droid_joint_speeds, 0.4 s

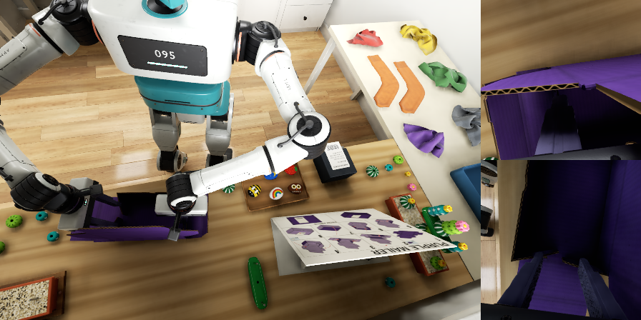R joints 76 43 -84 95 87 -78 -46, 484 -165 76, 0 21 -98, 99 11 3, 54. L joints 96 22 -109 94 -89 65 -103, 485 52 81, 10 -10 -99, 9 -99 11, 0. Torso joints 317. Base. Camera 589 163 819, -41 8 -91, -5 99 11

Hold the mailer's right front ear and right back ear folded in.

[0.00, 0.00, 0.00, 0.00, 0.00, 0.00, 0.00, 0.58, 0.14, 0.70, 0.21, 0.45, 0.30, 0.09, -0.29, 0.88, 0.000, 0.000, 0.000, 0.000]
